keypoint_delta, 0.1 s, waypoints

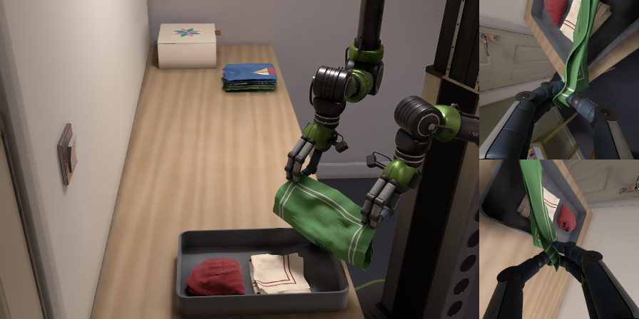R 139 710 1121, -53 71 -46, -54 -71 -46, 0, tips 0 -15 143, 12 -2 144, -12 -3 145. L 289 709 948, -54 70 -46, 54 71 46, 0, tips 0 12 144, 12 0 146, -12 -1 145. Base. Camera 914, 1 51 86, 100 -1 0

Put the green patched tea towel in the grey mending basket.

R462501482515501485517501482t500520491i500485492m500486492 L483502503517503487515497480t500478488i500519489m500516491 B500500500
